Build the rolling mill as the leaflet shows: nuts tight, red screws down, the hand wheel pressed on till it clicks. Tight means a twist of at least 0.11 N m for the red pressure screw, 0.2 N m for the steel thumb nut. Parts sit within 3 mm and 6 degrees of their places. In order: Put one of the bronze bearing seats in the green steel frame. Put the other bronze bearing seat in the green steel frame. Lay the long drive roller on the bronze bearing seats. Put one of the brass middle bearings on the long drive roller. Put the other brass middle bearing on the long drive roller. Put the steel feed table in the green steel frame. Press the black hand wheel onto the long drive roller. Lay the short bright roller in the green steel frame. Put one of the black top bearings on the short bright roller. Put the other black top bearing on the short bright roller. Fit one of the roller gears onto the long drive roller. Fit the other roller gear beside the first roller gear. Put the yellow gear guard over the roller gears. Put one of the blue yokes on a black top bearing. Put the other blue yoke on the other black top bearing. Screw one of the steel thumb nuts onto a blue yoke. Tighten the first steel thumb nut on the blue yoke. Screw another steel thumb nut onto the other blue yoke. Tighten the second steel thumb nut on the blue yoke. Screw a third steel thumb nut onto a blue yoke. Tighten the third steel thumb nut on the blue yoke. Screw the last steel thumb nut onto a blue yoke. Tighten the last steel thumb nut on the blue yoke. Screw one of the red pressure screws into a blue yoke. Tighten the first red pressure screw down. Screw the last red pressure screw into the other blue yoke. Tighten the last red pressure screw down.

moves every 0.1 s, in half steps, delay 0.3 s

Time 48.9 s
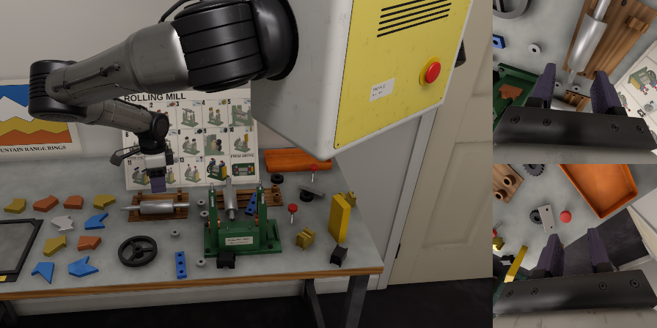C535 R551663530500600500543500590035e630598520 L438682482501600492481508598050e415584427

hold
hold
hold
L501516498
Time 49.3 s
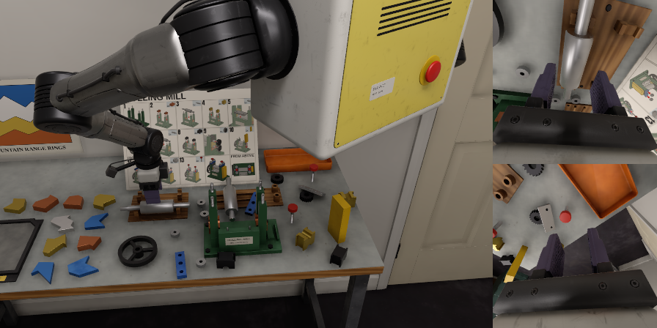C535 R551663530500600500543500590035e630598520 L435691483501600500492500600050e417589426

L499532497499500502500
L502540497
L501542498
L501540498
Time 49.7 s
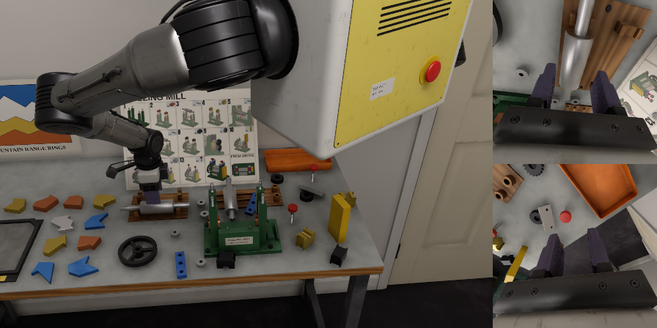C535 R551663530500600500543500590035e630598520 L435692483500600500491500600050e417590426

L500532500
L497516501
L500504500
hold
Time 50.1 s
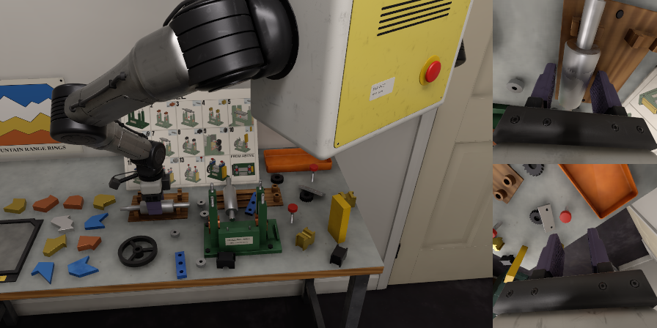C535 R551663530500600500543500590035e630598520 L435701482500600499491501600050e422596427

hold
L500500500502500501460
L500500500502500501460
L498500499500500500460
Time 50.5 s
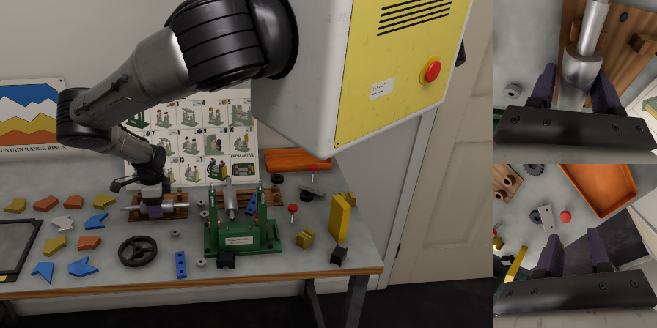C535 R551663530500600500543500590035e630598520 L435703482500600499491500600050e424598427

hold
L500500500
L500500500500500500460
L501502498500500500490
